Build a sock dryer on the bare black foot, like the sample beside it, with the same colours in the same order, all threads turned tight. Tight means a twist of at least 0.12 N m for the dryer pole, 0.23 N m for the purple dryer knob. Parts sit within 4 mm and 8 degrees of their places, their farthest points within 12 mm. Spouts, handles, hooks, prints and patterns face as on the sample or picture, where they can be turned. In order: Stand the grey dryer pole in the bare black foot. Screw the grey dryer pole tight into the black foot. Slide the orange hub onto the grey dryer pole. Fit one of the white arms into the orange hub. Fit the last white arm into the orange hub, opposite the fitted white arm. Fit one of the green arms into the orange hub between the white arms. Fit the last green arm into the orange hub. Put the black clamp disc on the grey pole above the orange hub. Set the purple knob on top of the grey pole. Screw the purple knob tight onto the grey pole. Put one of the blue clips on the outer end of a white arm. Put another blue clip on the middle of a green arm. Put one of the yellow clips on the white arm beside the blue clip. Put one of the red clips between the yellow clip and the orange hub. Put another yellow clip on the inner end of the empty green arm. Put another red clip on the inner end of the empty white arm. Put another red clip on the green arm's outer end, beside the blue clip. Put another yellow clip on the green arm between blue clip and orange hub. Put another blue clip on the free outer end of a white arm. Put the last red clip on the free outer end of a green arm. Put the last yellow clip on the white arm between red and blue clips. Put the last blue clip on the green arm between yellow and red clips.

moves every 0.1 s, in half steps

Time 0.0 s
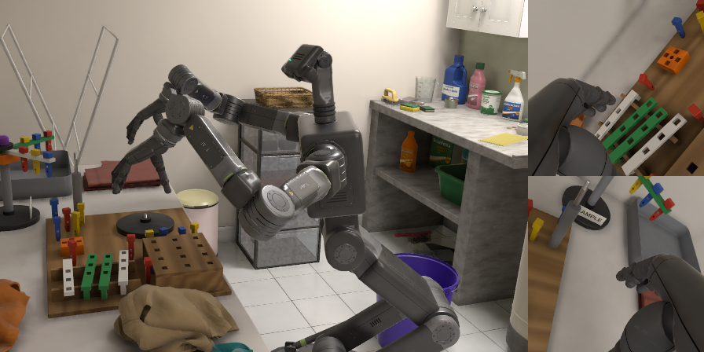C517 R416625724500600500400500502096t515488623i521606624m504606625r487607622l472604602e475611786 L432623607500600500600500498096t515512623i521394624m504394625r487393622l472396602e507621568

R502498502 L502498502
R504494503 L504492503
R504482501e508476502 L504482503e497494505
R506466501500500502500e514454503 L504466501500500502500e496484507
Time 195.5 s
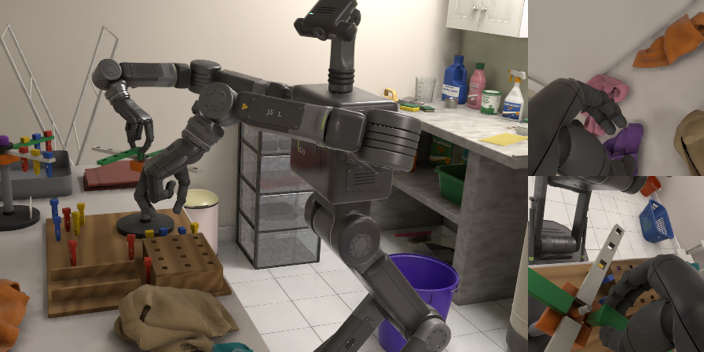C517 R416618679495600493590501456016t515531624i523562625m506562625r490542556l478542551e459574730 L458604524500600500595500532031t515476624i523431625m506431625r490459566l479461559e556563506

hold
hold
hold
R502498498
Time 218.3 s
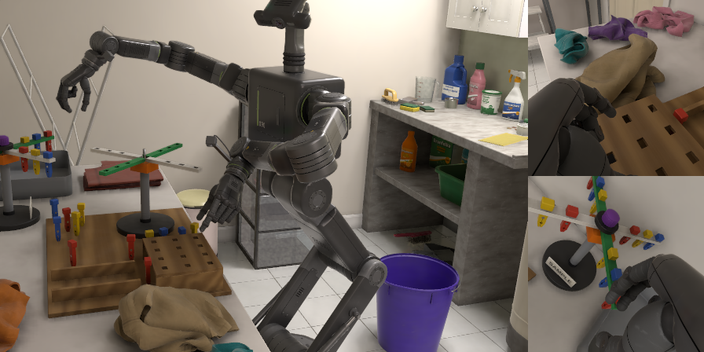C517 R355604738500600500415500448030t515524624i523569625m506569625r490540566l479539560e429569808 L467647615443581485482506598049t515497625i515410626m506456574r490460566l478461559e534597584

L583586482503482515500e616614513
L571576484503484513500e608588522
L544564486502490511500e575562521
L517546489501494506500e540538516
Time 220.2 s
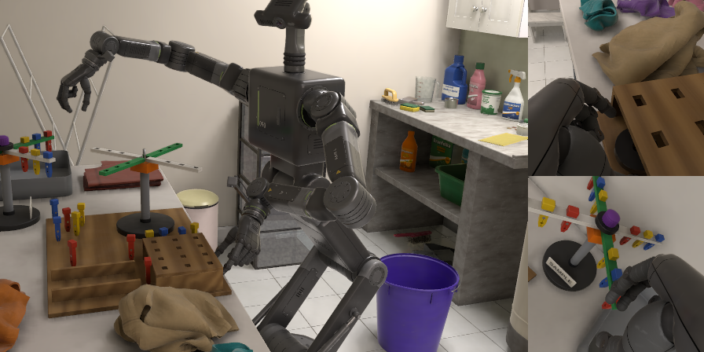C517 R355604738500600500415500448030t515524624i523569625m506569625r490540566l479539560e429569808 L479673609436574479469500595049t515497625i515410626m506456574r490460566l478461559e555623591

L473534491e498532518
L479526492e501528516
L487514495e500518512
hold
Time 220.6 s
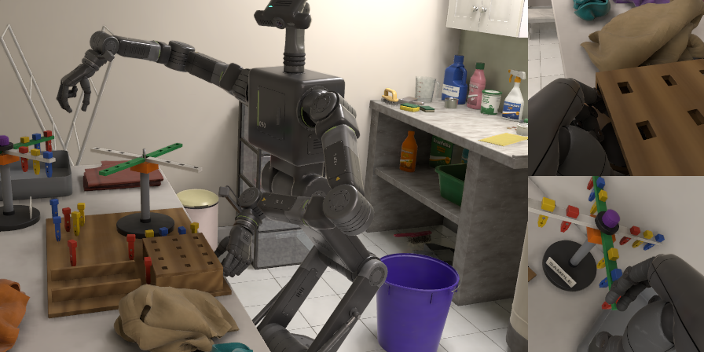C517 R355604738500600500415500448030t515524624i523569625m506569625r490540566l479539560e429569808 L474679607436574480469499595049t515497625i515410626m506456574r490460566l478461559e555628594

L500500498
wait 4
L502500500t500499500i500502500
Lt500494500i500507500m500500498r500500498l501500499e505508505
L502502500t501489500i501511500m500500497r500500497l501500497
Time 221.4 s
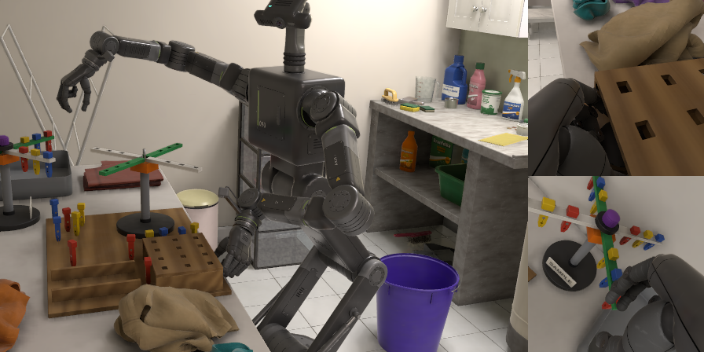C517 R355604738500600500415500448030t515524624i523569625m506569625r490540566l479539560e429569808 L474679607436574480469499595048t515496625i515411626m506456574r490460566l478461559e556629594

L502498498t500489500i500511500m500500497r500500497
L500498500t500494500i500505500m500500497r500500497l501500497
Lt499492499i500508499m500500497r500500497
Lt500492499m500500497r500500497l500500498
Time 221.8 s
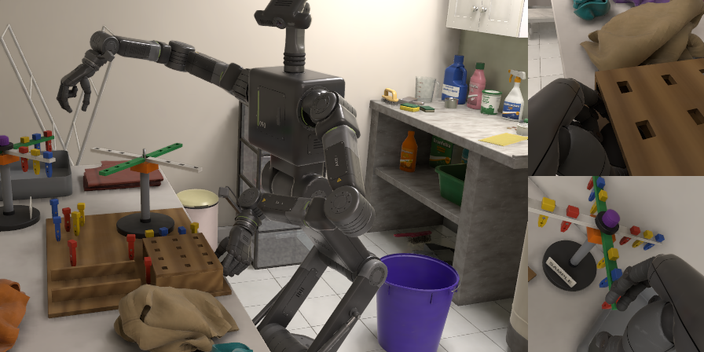C517 R355604738500600500415500448030t515524624i523569625m506569625r490540566l479539560e429569808 L474679607436574480469499595035t515487625i515420626m506456569r490460561l479461555e556629594

Lt500492499i500509499m500500497r500500497l500500498
Lt501491499i501509499m500500497l500499498
Lt501492499m500500497r500499497l500499498
Lt501487498i501513498m500500497r500499498
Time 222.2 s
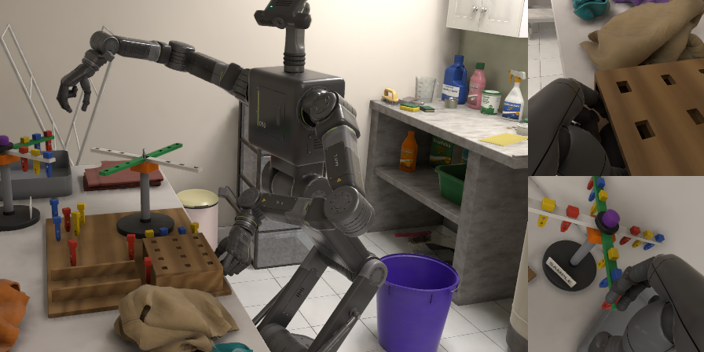C517 R355604738500600500415500448030t515524624i523569625m506569625r490540566l479539560e429569808 L474679607436574480469499595034t516487624i515421625m506456565r490460558l479460553e556629594

Lt501481497i502518497m500499498r500499499l500499499
Lt501480497i502519497r500499499
L502496498t501480497i502520497m500499499l500499499
Lr499499499e507506506
L506494501r499499499
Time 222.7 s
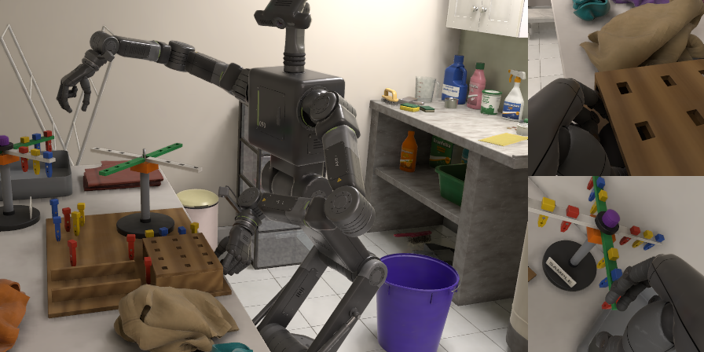C517 R355604738500600500415500448030t515524624i523569625m506569625r490540566l479539560e429569808 L474678607436574480469500595034t516486624i515422625m506455563r490458556l478459551e557629594

L513494505e515508507
L519492506e519506506
L520494504e517504506
hold
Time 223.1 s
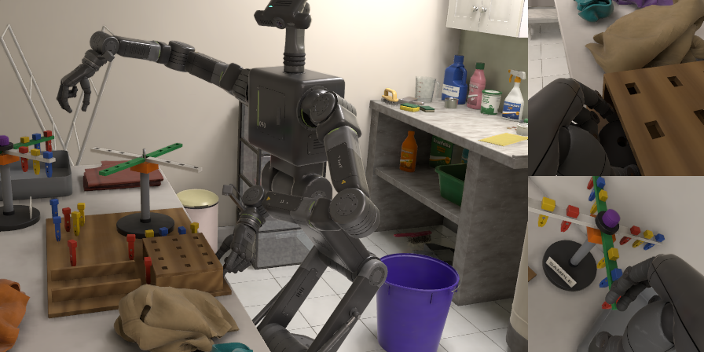C517 R355604738500600500415500448030t515524624i523569625m506569625r490540566l479539560e429569808 L477677608436574480469499595034t516486624i515422625m506455563r490458556l478459551e560631595

hold
hold
hold
L502500500
L510498502
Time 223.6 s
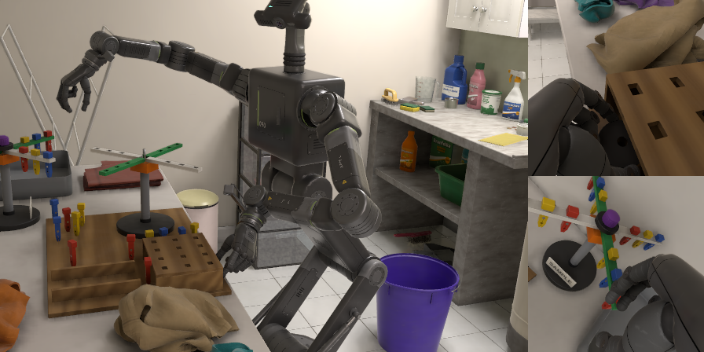C517 R355604738500600500415500448030t515524624i523569625m506569625r490540566l479539560e429569808 L478677608436574480469499595034t516486624i515422625m506455563r490458556l478459551e560630596

L517496506e517504507
L525494507e526508511
L529490510e530508512
L531482510
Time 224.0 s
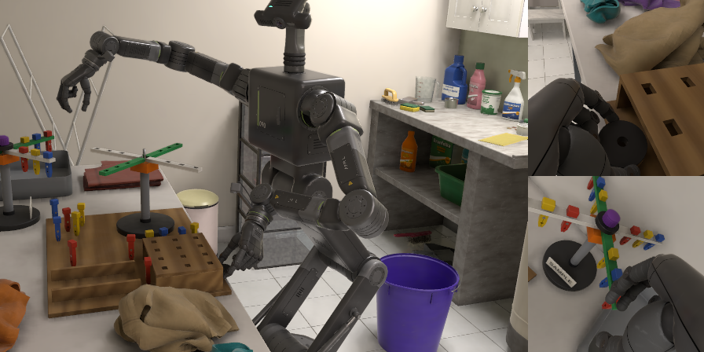C517 R356604738500600500415500448030t515524624i523569625m506569625r490540566l479539560e429569808 L483676610436574480469499595034t516486624i515422625m506455563r490458556l478459551e565631597

L529474508
L524464505
L516456503
L504448501
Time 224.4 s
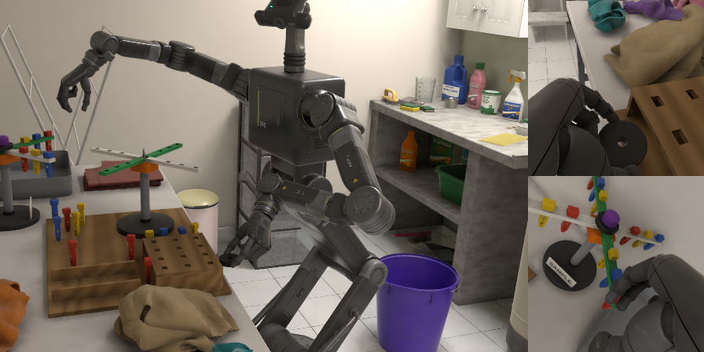C517 R356604738500600500415500448030t515524624i523569625m506569625r490540566l479539560e429569808 L487668611436574480469499595034t516486624i515422625m506455563r490458556l478459551e568629596

L492446498
L470456498502502498500
L447468498505504497500
L414468499509508494500e425512495
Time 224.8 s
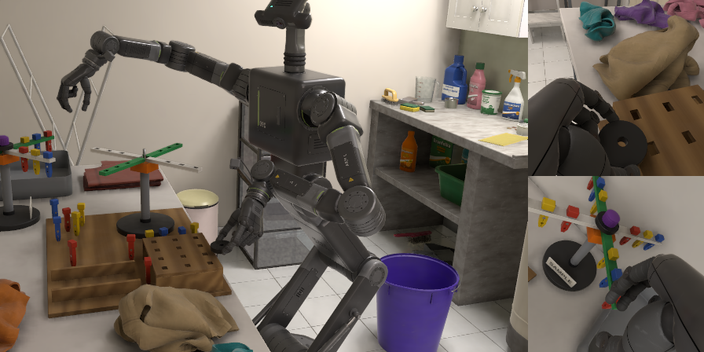C517 R356604738500600500415500448030t515524624i523569625m506569625r490540566l479539560e429569808 L479660611437576483471498596034t516486624i515422625m506455563r490458556l478459551e563629595

L389460502514512493500e403508497
L374452507514516493500e388504500
L372448515512520490500e383498503
L379444524510526490500
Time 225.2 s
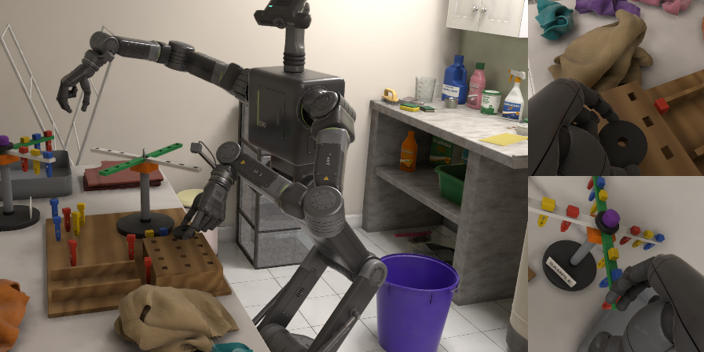C517 R355604738500600500415500448030t515524624i523569625m506569625r490540566l479539560e429569808 L454651614441581497482491598034t516486624i515422625m506455563r490458556l478459551e542630595

L383438535508532491500
L394434550504538493500
L403430564500544492500e401462517
L421428580495550495500e413456515
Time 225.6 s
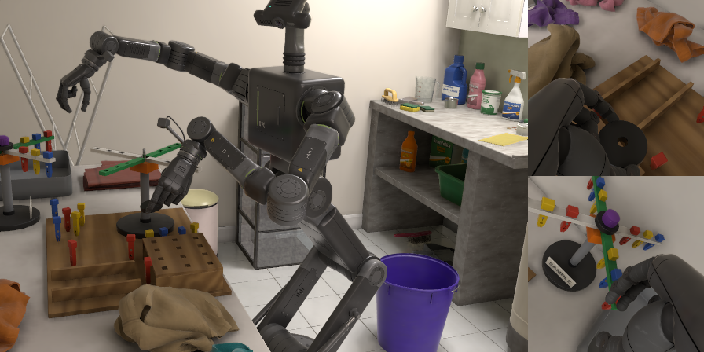C517 R355604738500600500415500448030t515524624i523569625m506569625r490540566l479539560e429569808 L435640624447584512505489599034t516486624i515422625m506455563r490458556l478459551e520625599

L435428591493556496500e425458517
L451432602494558501500e435464519
L460432608497556505500e440468523
L469438614500554508500e446474526
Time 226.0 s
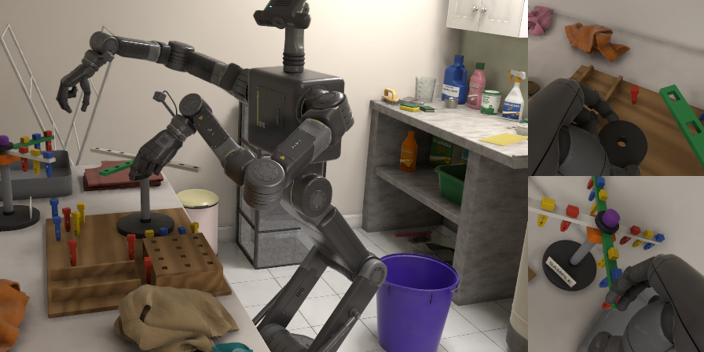C517 R355604738500600500415500448030t515524624i523569625m506569625r490540566l479539560e429569808 L422625648457585530547493588034t516486624i515422625m506455563r490458556l478459551e505617603

L476440618502554511500
L484444619503550513500
L490448618507546516500
L496458609509540518500
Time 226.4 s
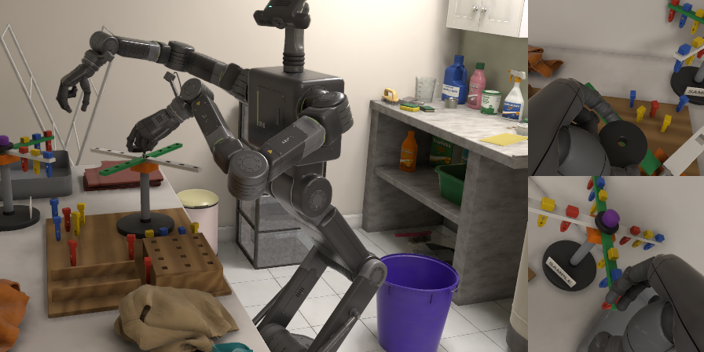C517 R355604738500600500415500448030t515524624i523569625m506569625r490540566l479539560e429569808 L419614673462580546574497567034t516486624i515422625m506455563r490458556l478459551e496614610

L500474592507532516500e476502526
L503502558506520511500
L503524527
L503524507
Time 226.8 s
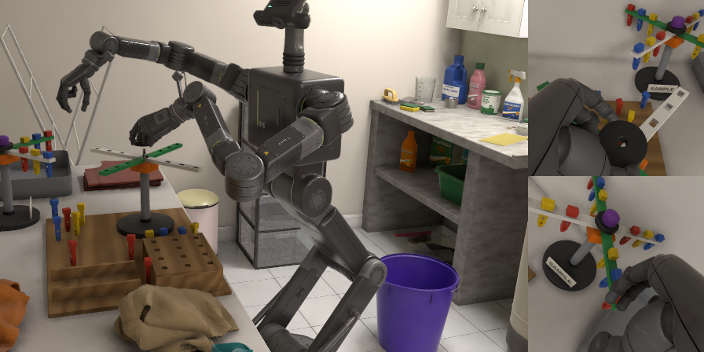C517 R355604738500600500415500448030t515524624i523569625m506569625r490540566l479539560e429569807 L419615684463576553582500557034t516486624i515422625m506455563r490458556l478459551e494617613

hold
hold
hold
L504498499500502500500
hold
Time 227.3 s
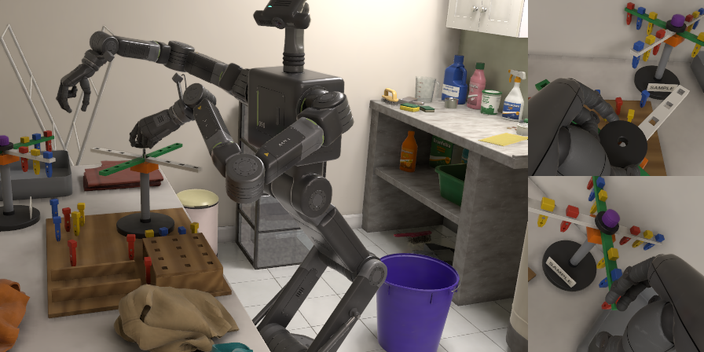C517 R355604738500600500415500448030t515524624i523569625m506569625r490540566l479539560e429569807 L419616684464576553582500557034t516486624i515422625m506455563r490458556l478459551e494617613

L504502499502500500500
L504504501504500501500
L504504501
hold
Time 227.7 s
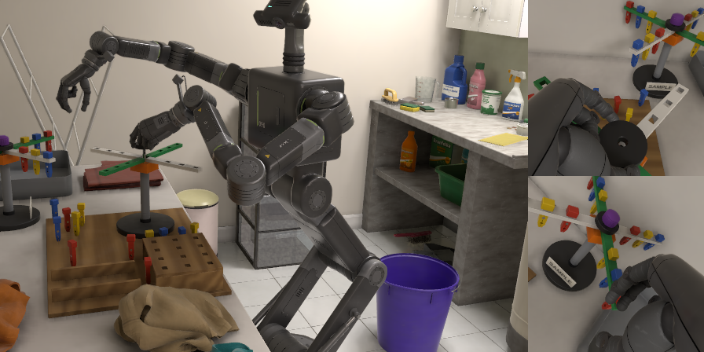C517 R355604738500600500415500448030t515524624i523569625m506569625r490540566l479539560e429569807 L419617684463575555582499557034t516486624i515422625m506455563r490458556l478459551e495619613

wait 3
L504496499
L507496497
hold
L504498499
hold
hold
L500498500
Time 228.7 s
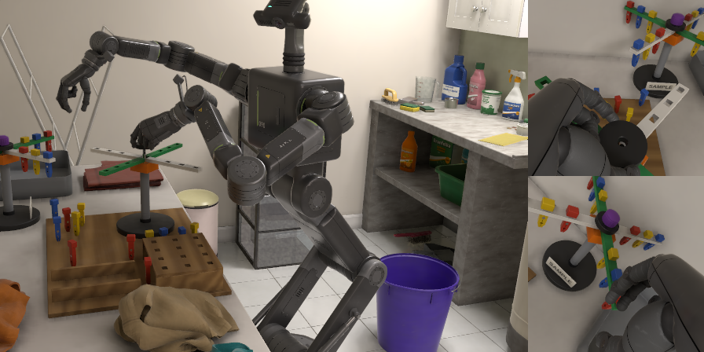C517 R355604738500600500415500448030t515524624i523569625m506569625r490540566l479539560e429569807 L420616684464575555582499557034t516486624i515422625m506455563r490458556l478459551e495619613

L500498502
L500498500
L502498500
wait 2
L504500499
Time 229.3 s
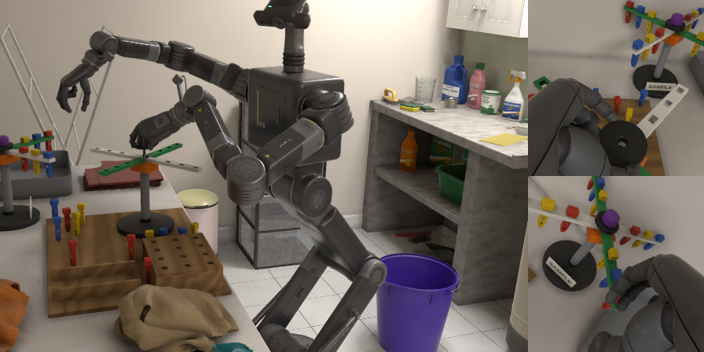C517 R355604738500600500415500448030t515524624i523569625m506569625r490540566l479539560e429569807 L419617685464575555582499557034t516486624i515422625m506455563r490458556l478459551e495619613

L504506499
L502510498
L502510498
L502508498
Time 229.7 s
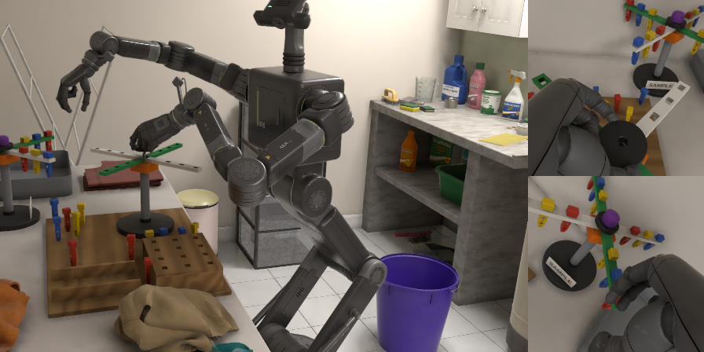C517 R355604738500600500415500448030t515524624i523569625m506569625r490540566l479539560e429569807 L419619684464575555582499557034t516486624i515422625m506455563r490458556l478459551e496620613

L504508499
L504508499
L502510498
L502510498
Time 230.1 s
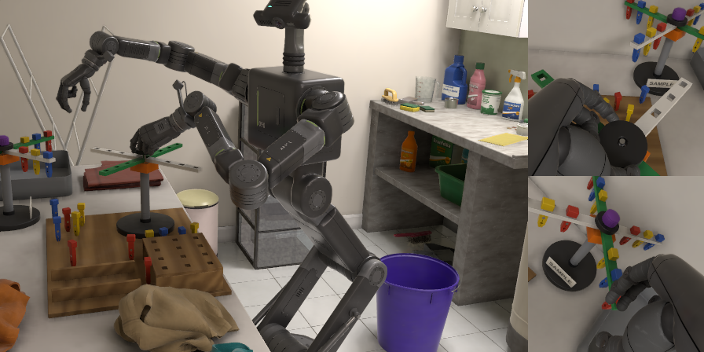C517 R355604738500600500415500448030t515524624i523569625m506569625r490540566l479539560e429569807 L419621684464575555582499557034t516486624i515422625m506455563r490458556l478459551e496621613

L502510498
L504510499
L504510499
L504506501
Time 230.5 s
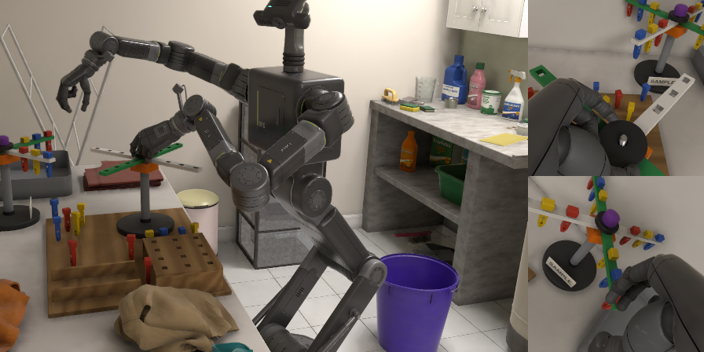C517 R355604738500600500415500448030t515524624i523569625m506569625r490540566l479539560e429569807 L419623684463575555582499557034t516486624i515422625m506455563r490458556l478459551e498623613

L502502500
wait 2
Lt501485498i501515498
Lt500495500i500505500
Lt500501500i500499500
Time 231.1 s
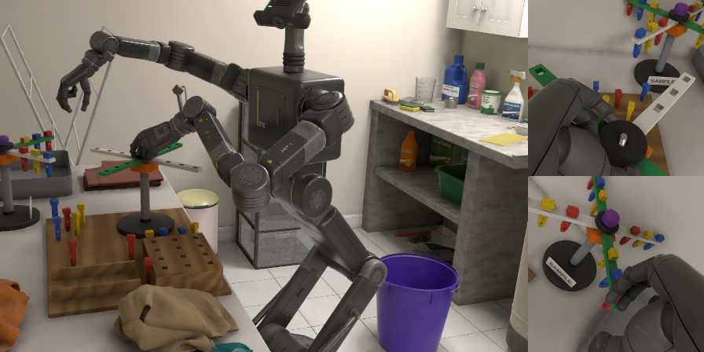C517 R355604738500600500415500448030t515524624i523569625m506569625r490540566l479539560e429569807 L419624684463575555582499557035t516487624i515421626m506455563r490458556l478459551e498623613

Lt500501500i500499500
Lt500501500i500498500
Lt500502500i500498500
Lt500505500i500495500m500501502r500501501l500501501
Lt500506500i500493500m500501505r501503503l501502503
Lm500500506r500501506l501502505
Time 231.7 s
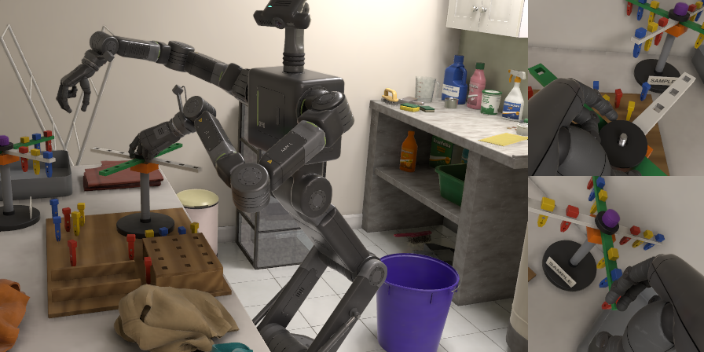C517 R355604738500600500415500448030t515524624i523569625m506569625r490540566l479539560e429569807 L419624684464575555582499557043t516493624i515414626m506456565r490459557l478460552e498623613

Lm500500506r500501505
Lm500500505
Lm500501505r500500502l500500502
L504494499r500500502
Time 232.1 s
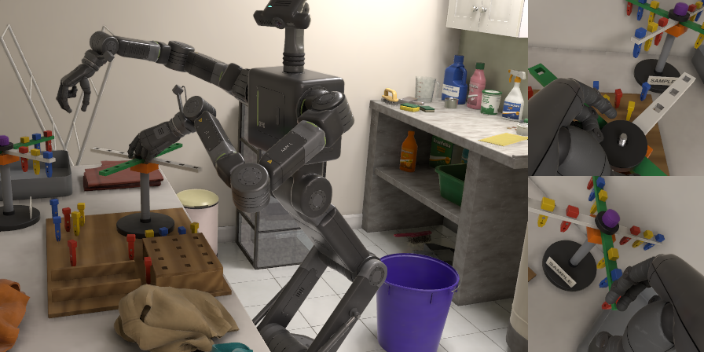C517 R355604738500600500415500448030t515524624i523569625m506569625r490540566l479539560e429569807 L419624684464575555582499557047t516495624i515412626m506456573r490460562l479461556e498623613

L504482499r500500502l500500502
L502468498r500500502
L502462500r500500502l501500502e484474501
L502464498e486474499
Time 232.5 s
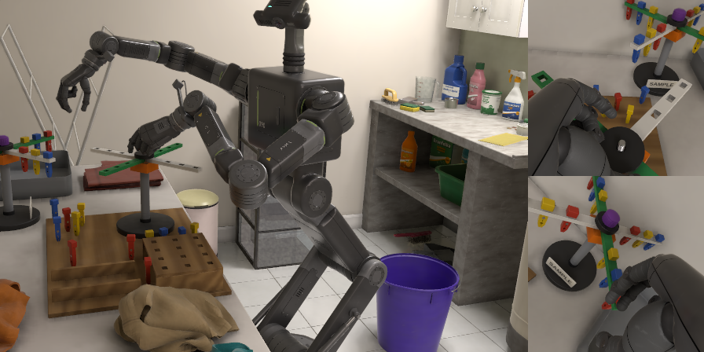C517 R355604738500600500415500448030t515524624i523569625m506569625r490540566l479539560e429569807 L419619684463575555582499557046t516495624i515412626m506457574r490460565l478461559e496620613

L504476499
hold
hold
L502498500
hold
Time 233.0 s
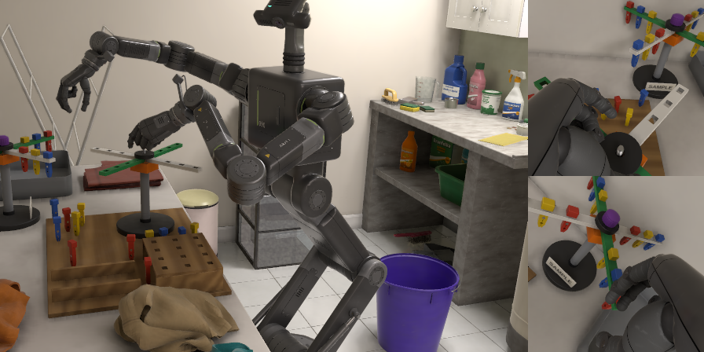C517 R355604738500600500415500448030t515524624i523569625m506569625r490540566l479539560e429569808 L419616684464575555582499557046t516495624i515412626m506457574r490460566l479461559e495618613

L509500487497502504500t500495500i500505500
L517502467490504510500t500490500i500510500
L530506435480508518500t500495500i500504500
L541512406471514525500t499500500
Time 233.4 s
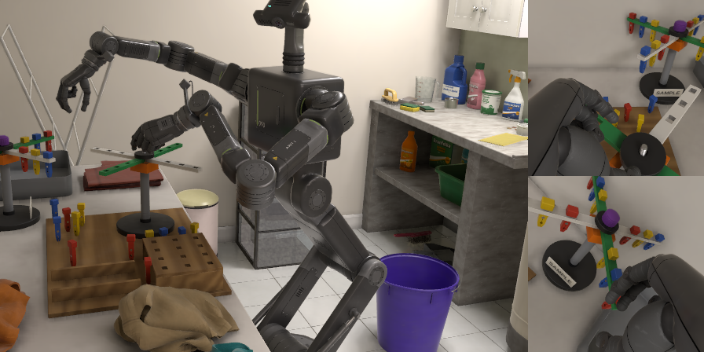C517 R355604738500600500415500448030t515524624i523569625m506569625r490540566l479539560e429569808 L423618675459577549584511553036t516488624i515419626m506457574r490460566l479461559e501619608

L552514386466514528500t499497500i500502500e626496413
L557514379464512527500e639488420
L559512381462502525500e635486438
L560510386465486520500t501494499i501507499m500500499r500500499l500500499e623490458
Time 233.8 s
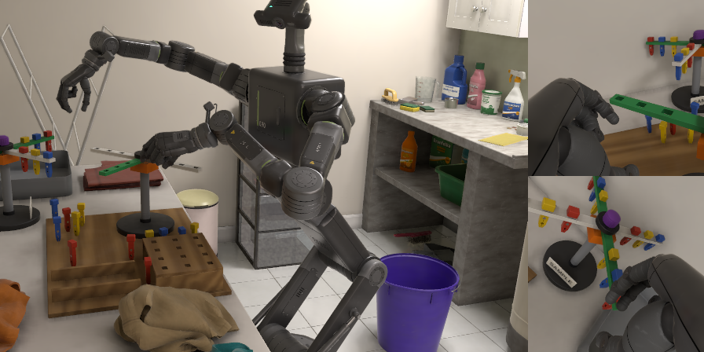C517 R355604738500600500415500448030t515524624i523569625m506569625r490540566l479539560e429569808 L433621650447579531582539542032t515485624i515421626m506457574r490460566l479461559e528618592

L556502407477468514500t501499500i500501500m500499500r500500501l500500501
L546494436493450507500t500501500m500500501r500500501l500500501
L533492468505442505500m500500501
L522492490513442505500
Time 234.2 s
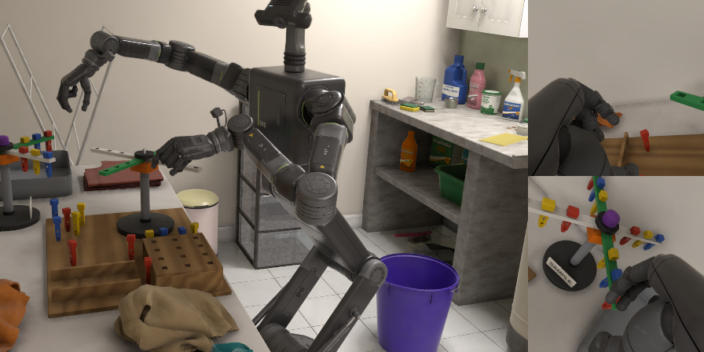C517 R356604738500600500415500448030t515524624i523569625m506569625r490540566l479539560e429569808 L441620638436577507562545564031t515485624i515422626m506456575r490460567l479461560e535621591

L524504501519442506500l500500499e423546546
L534520503527434509500e427554557
L543534501526438511500e452560558
L543542501522452513500e494588572
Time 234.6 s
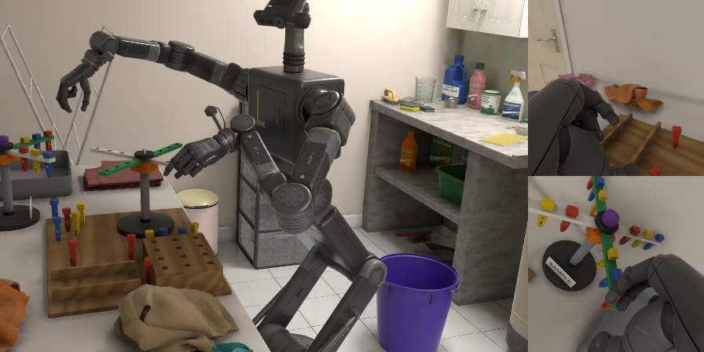C517 R355604738500600500415500448030t515524624i523569625m506569625r490540566l479539560e429569808 L447624637431572492527536589031t515485624i515422626m506456575r490460567l478461559e524631601

L542548496518464512500e530608584
L542548496516468511500e546600585
L546554493516466513500e561584580
L559578492519464518500e603582588
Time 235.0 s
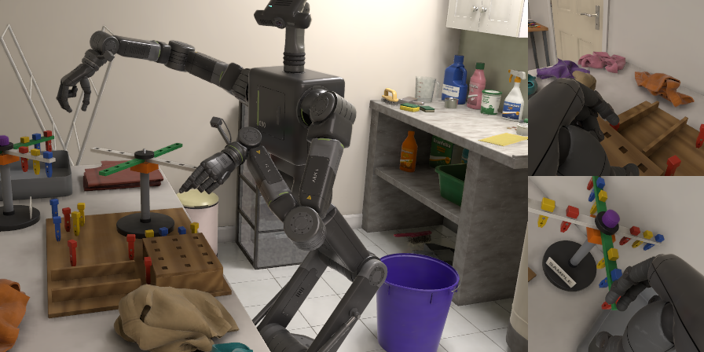C517 R355604738500600500415500448030t515524624i523569625m506569625r490540566l479539560e429569808 L456635636428567484503526597031t515485624i515422626m506456575r490460567l478461559e533650617

L572604488522464521500e650580606
L580612486522466523500e675558615
L581612484520470522500e665522593
L577610485518472520500e638492553
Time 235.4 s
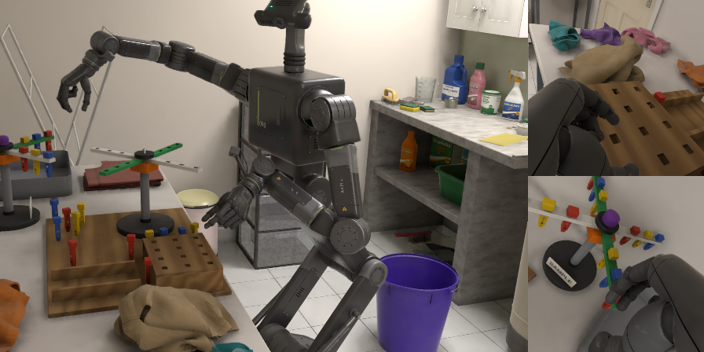C517 R356604738500600500415500448030t515524624i523569625m506569625r490540566l479539560e429569807 L471657633422559477478509597031t515485624i515422626m506456575r490460567l478461559e565662636

L560596486517478518500e598480522
L529572486514486513500e549486510
L503548486509492506500e513498505
L494522491
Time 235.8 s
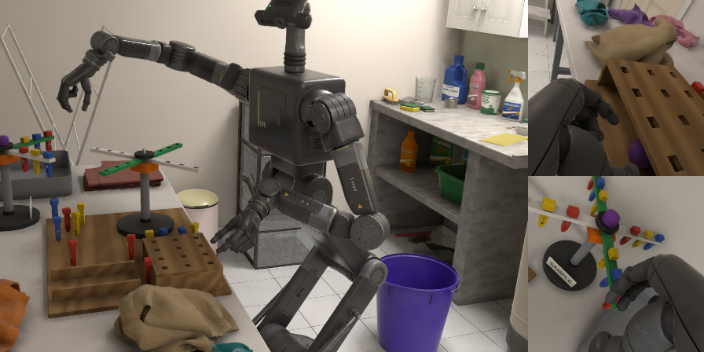C517 R356604738500600500415500448030t515524624i523569625m506569625r490540566l479539560e429569808 L476670630420555474469500595031t515485624i515422626m506456575r490460567l478461559e578659639

hold
L500500500500500500500
hold
hold
L500498498
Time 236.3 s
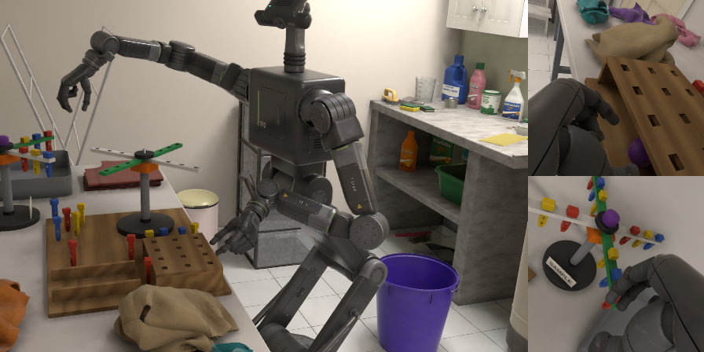C517 R356604738500600500415500448030t515524624i523569625m506569625r490540566l479539560e429569808 L476670630420555474469500595031t515485624i515422626m506456575r490460567l478461559e578659639

hold
L495502495
L484514491
L470524486
L462530484
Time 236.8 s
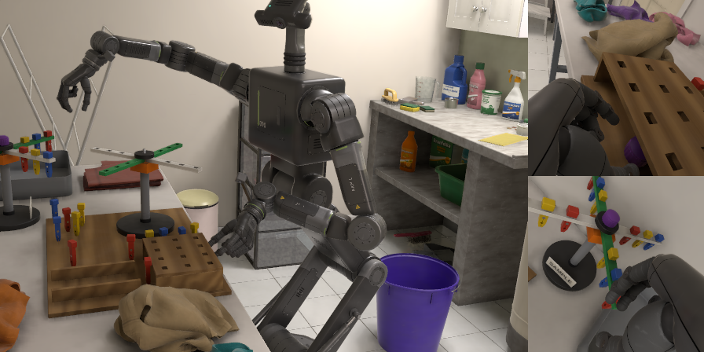C517 R356604738500600500415500448030t515524624i523569625m506569625r490540566l479539560e429569808 L473673629420554474469500595031t515485624i515422626m506456575r490460567l478461559e575660640

L460528484500500500500
L464524487e468508496
L471518490
L485510493
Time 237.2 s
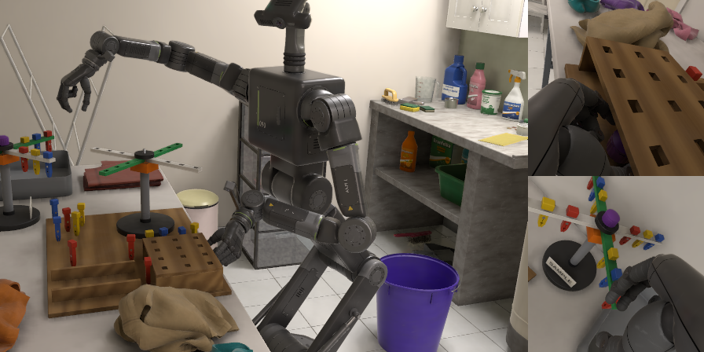C517 R355604738500600500415500448030t515524624i523569625m506569625r490540566l479539560e429569808 L466678627420554473468500595031t515485624i515422626m506456575r490460567l478461559e569662639

hold
Lr500500499
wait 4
L500500498
hold
L498500498r500499500
hold
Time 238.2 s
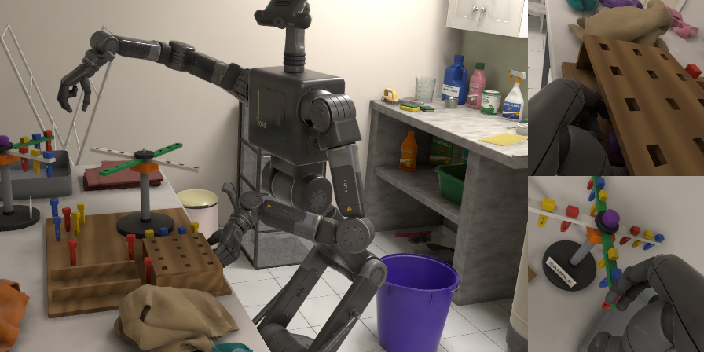C517 R356604738500600500415500448030t515524624i523569625m506569625r490540566l479539560e429569808 L465679626420555474469500595031t515485624i515422626m506456575r490460566l478461559e569662639

hold
Lt500499500i500502500
Lt500495500i500505500
Li500506500
Lt500495500i500506500
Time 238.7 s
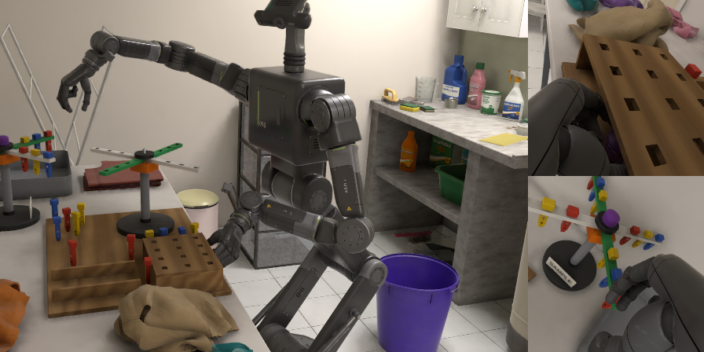C517 R356604738500600500415500448030t515524624i523569625m506569625r490540566l479539560e429569808 L465679626421555474468500595025t515481624i515427626m506456575r490459566l478461559e569662639

Lt500496500i500506500
Lt500496500i500506500r500501500
Lt500496500i500506500
Lt500499500i500503499
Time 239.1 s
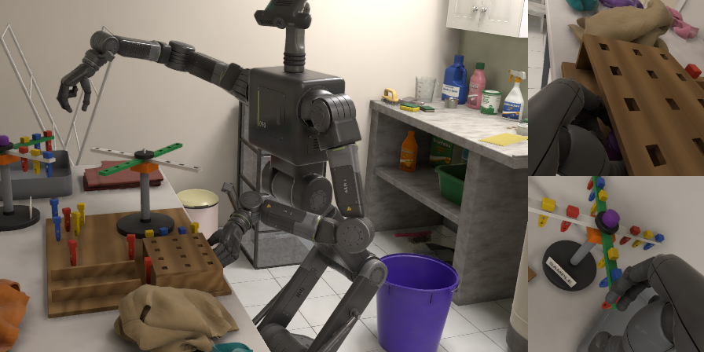C517 R356604738500600500415500448030t515524624i523569625m506569625r490540566l479539560e429569808 L465679626420555474468500595019t515478625i515432626m506456575r490460566l478461559e569662639

Lt501492498i501509497m500500498r500500499
Lt501486497i502514496m500500497r500500497l501500497
Lt501485497m500500497
Lm500500497r500500497
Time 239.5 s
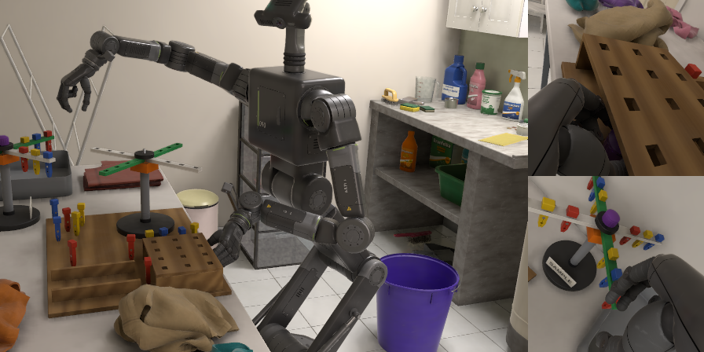C517 R356604738500600500415500448030t515524624i523569625m506569625r490540566l479539560e429569808 L465679626420555474469500595018t515477624i516434625m506456572r490460563l479461557e569662639

L500498498m500500497r500500497l501499498
L504496501i501513496m500500497l501499498
L508494502t501487497i501513497m500500497r500500497l500500498
L518492504t500491498i500508498m500500497l500500498
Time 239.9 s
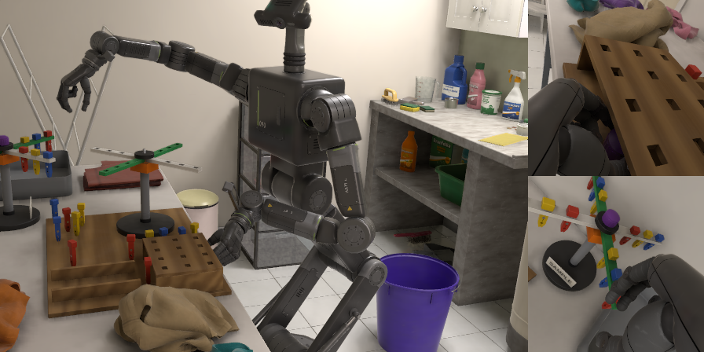C517 R355604738500600500415500448030t515524624i523569625m506569625r490540566l479539560e429569808 L466678627420555474469500595018t515477624i515434625m507456568r490460560l479460554e569662639

L527492508i501508498m500500497r500499497l500500498
L523494507m500500497l500499498
L512498502m500500497
Lm500499498r499499499l500499499
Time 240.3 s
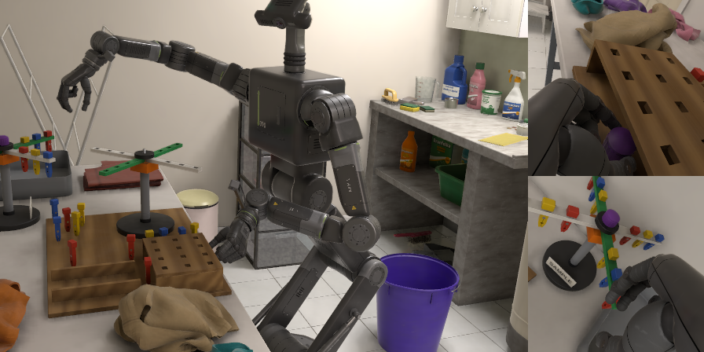C517 R356604738500600500415500448030t515524624i523569625m506569625r490540566l479539560e429569808 L469677628420554474469500595018t515477624i515433625m507456563r490459557l479459552e573661640

hold
hold
L508500502t500492498r500499499l500499499
L516498503i501508498
L523496507r500498499
